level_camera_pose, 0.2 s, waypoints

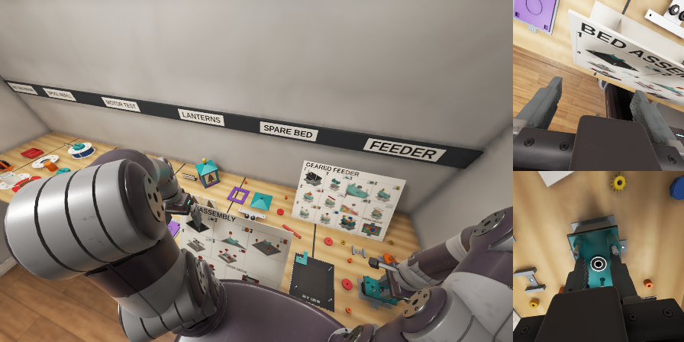R 449 716 151, 0 100 -1, -31 -1 -95, 32. L -245 512 302, -1 100 1, 100 1 -9, 94. Base. Camera 1584, 0 69 73, 100 0 0
R612679288500600499469499405032 L439628326499600501600501491094 B500500500

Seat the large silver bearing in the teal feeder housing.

R612680288
